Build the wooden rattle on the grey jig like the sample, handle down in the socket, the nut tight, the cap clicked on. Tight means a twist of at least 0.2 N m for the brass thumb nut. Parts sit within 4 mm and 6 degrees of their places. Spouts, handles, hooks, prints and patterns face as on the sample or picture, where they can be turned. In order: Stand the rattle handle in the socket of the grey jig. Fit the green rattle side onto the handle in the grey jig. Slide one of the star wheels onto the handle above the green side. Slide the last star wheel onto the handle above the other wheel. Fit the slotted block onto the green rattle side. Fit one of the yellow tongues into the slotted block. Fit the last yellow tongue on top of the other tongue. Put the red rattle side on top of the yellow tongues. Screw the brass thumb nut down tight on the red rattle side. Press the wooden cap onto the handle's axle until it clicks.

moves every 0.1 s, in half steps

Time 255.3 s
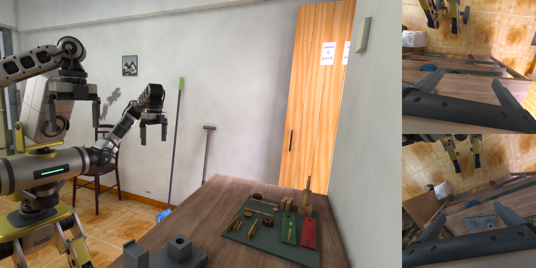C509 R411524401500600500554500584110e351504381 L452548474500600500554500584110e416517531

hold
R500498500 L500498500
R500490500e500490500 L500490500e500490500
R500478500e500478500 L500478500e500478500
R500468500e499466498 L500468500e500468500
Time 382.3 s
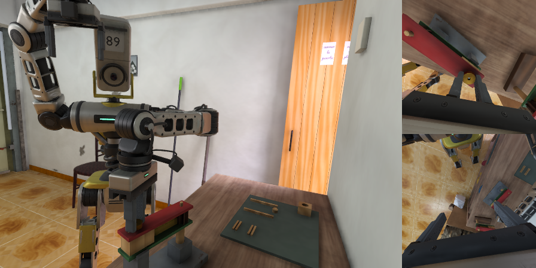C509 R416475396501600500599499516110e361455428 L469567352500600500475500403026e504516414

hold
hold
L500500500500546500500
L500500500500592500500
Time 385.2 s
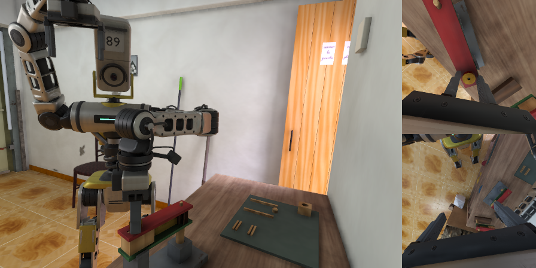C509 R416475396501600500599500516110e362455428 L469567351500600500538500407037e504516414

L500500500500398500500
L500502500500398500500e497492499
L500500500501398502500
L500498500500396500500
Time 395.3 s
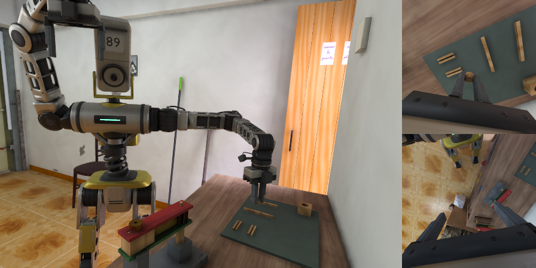C509 R416475396500600500599500516110e362455428 L553586425501600500590499543021e538523496

L421458436
L422460435501502502500
L422460435501504502500
L422458435
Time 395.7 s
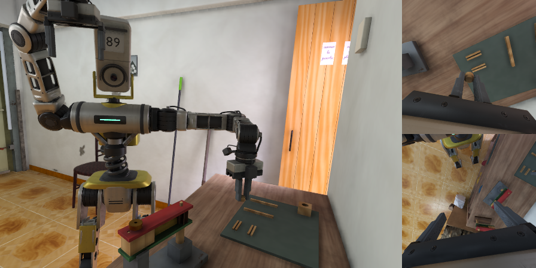C509 R417475396500600500599500516110e362455428 L536577410500600500591500541021e540522484

L423458437500502500500e500488429
Re495494498 L422458438500504500500e498482426
L421458436e492480422
L422458435498502501500e486480420
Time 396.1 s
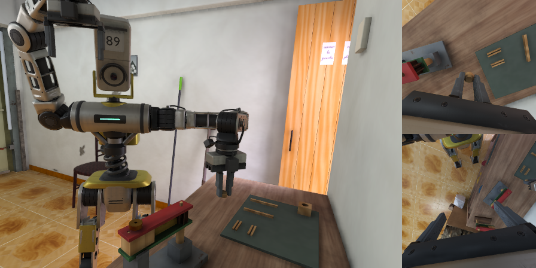C509 R416475396501600500599499516110e361455428 L519568396500600500592500539021e540519467

L423460437500504500500
L423458437500504500500
L422460435
L427468440499502503500
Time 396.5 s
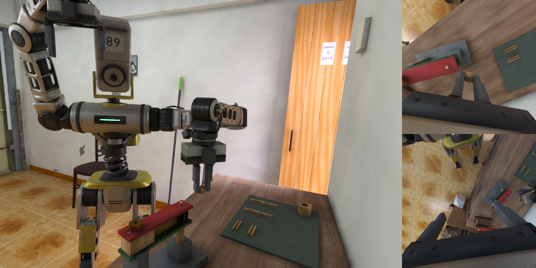C509 R416475396500600500599500516110e362455428 L502559382500600500593500537021e534514449

L435480447500504500500
L458504467500502500500
L482524486
L498522496
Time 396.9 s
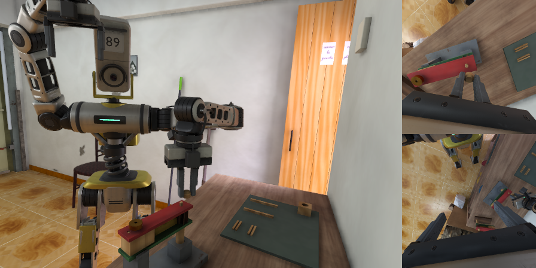C509 R416475396500600500599500516110e362455428 L494560376500600500593500536021e529514439

hold
hold
hold
L488506508
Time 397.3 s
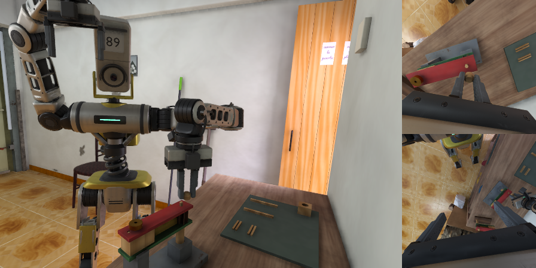C509 R416475396501600500599500516110e362455428 L494561376500600500593500536021e529514439

L478512515
L482516513
L492518506
L497518504
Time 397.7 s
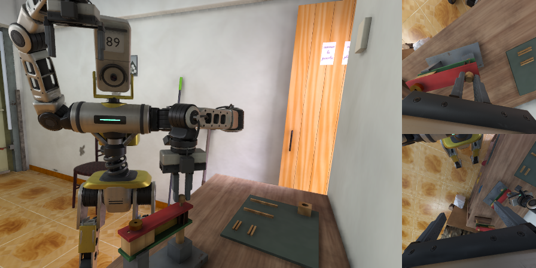C509 R416475396501600500599500516110e362455428 L491564378500600500593500536021e529515439

L498518501
L500518500
L500518500
L500520500
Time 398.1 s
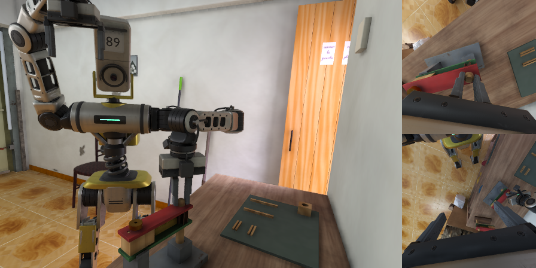C509 R416475396501600500599499516110e362455428 L491567378500600500593500536021e529517439

L502526499
hold
L503526501
hold
hold
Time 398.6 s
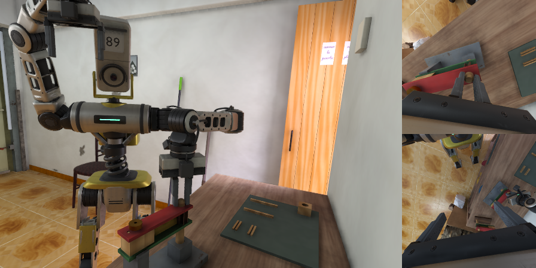C509 R416475397501600500599499516110e362455428 L491567378500600499593500536021e529517439

L501516502503502501500e501496502
L501508502503504501500
L501500502502504499500
L501494502
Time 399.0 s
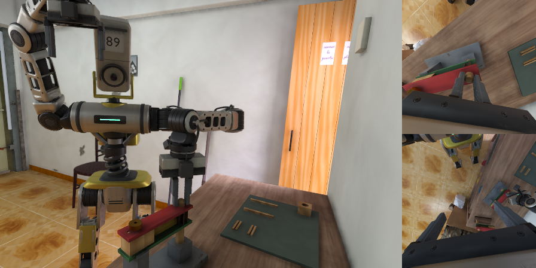C509 R416475396501600500599499516110e362455428 L491567378500600499594500534021e529516439

L501492502500502500500
hold
hold
hold
L500502500
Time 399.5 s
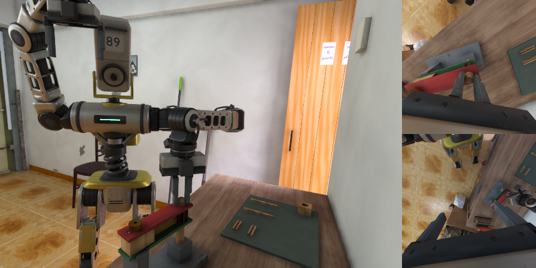C509 R416475396501600500599500516110e362455428 L491566378500600499594500533021e529516440

L500506500
L500506500
L500502500502500499539
hold
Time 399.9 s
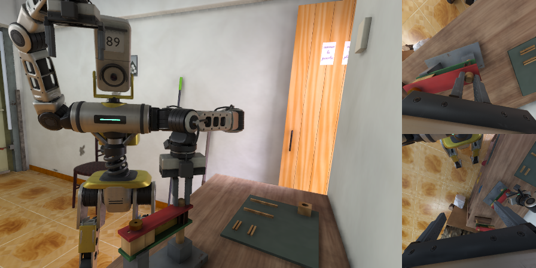C509 R416475396501600500599500516110e362455428 L491567378500600500594500533021e529516439

hold
hold
L500498500
L500478500
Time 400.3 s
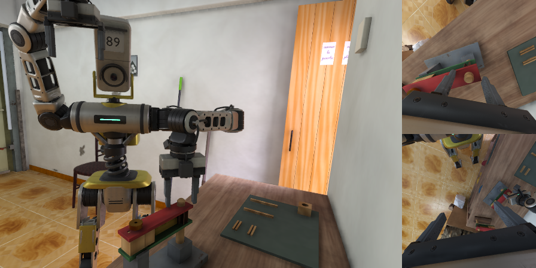C509 R416475396501600500599500516110e362455428 L491567378501600500594499533060e529516439

L500454500
L500434500
L500420500
L498414501
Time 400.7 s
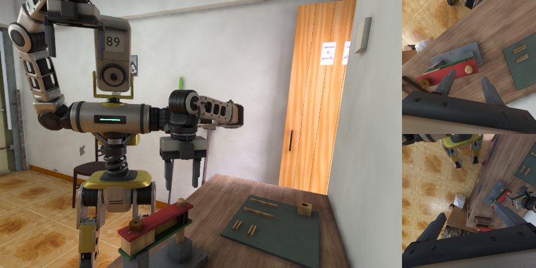C509 R416475396501600500599500516110e362455428 L491553378500600500594500533060e528511439

L498418501
L500436500e493472499
L500458500e493476499
L502480499500500500500
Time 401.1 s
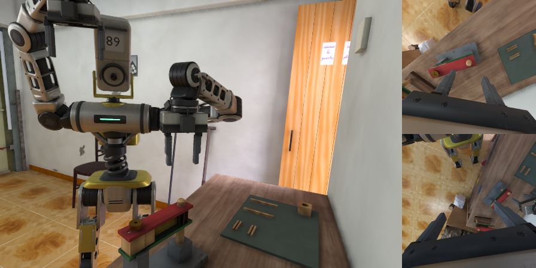C509 R416475396501600500599500516110e362455428 L491540378500600500594500533060e526505438

hold
L500500500
hold
hold
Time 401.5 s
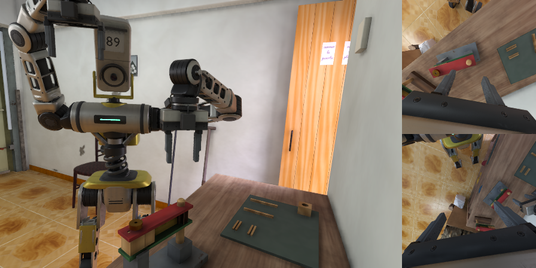C509 R416475396501600500599500516110e362455428 L491538378500600500594500533060e526505438

hold
hold
hold
hold
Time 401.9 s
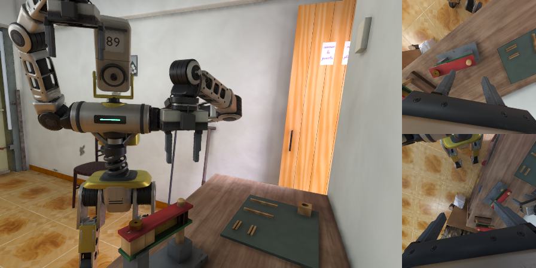C509 R416475396501600500599500516110e362455428 L491538378500600500594500533060e526505438

done
